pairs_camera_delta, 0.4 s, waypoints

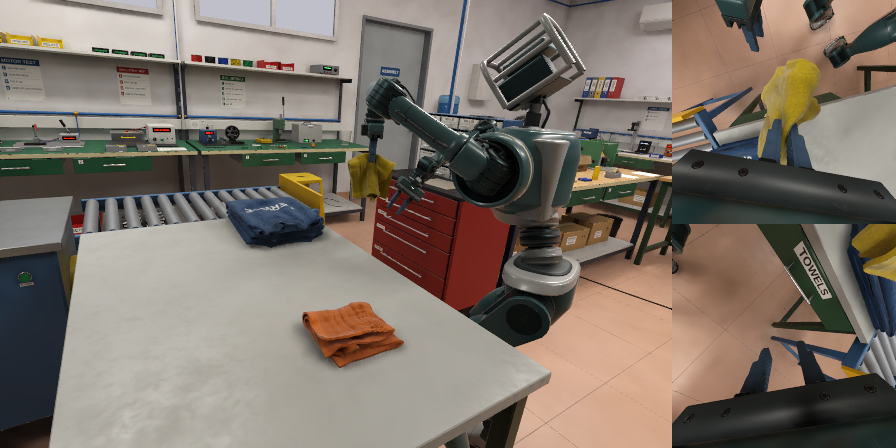R 230 -60 1453, -59 79 15, -80 -56 -19, 36. L 125 -229 1286, -6 94 33, 3 33 -94, 9. Base. Camera 1274, 6 -94 -33

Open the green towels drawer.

R: position x=-46 y=+45 z=-13 rotation rx=+0.6 ry=-12.3 rz=+1.3 grip=+3 | L: position x=-5 y=+2 z=-13 rotation rx=+0.6 ry=-9.4 rz=-3.2 grip=-4 | base forward=+0 left=+0 turn_left=+0.0
